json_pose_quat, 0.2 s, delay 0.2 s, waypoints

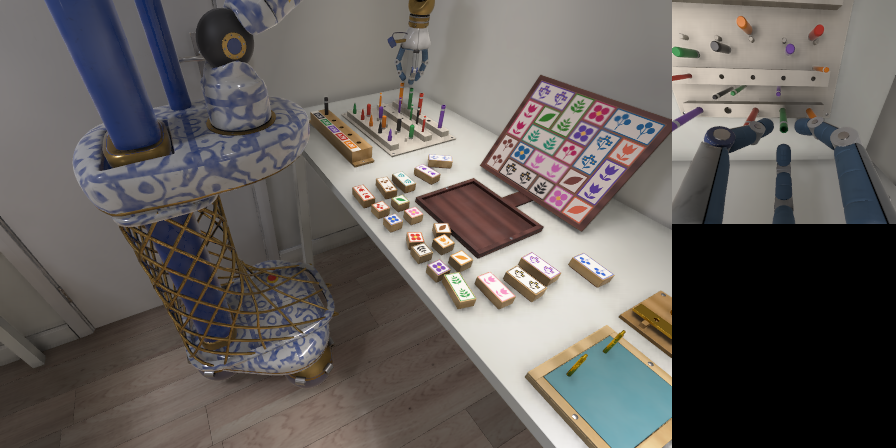R 644 162 932, -1 4 -100, 46 89 3, 29, tips 0 -22 147, 19 12 147, -20 11 147. Base. Camera -57 -796 1312, 31 69 -65, 91 -42 -2
{"arm": {"position": [0.644, 0.162, 0.932], "rotation": [0.011, -0.237, -0.971, -0.016], "gripper": 0.029, "thumb": [0.000, -0.022, 0.147], "index": [0.019, 0.012, 0.147], "middle": [-0.020, 0.011, 0.147]}, "base": [0.000, 0.000, 0.000]}

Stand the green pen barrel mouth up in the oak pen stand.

{"arm": {"position": [0.655, 0.160, 0.925], "rotation": [-0.002, -0.250, -0.968, -0.002], "thumb": [0.000, -0.023, 0.147], "middle": [-0.020, 0.012, 0.147]}}
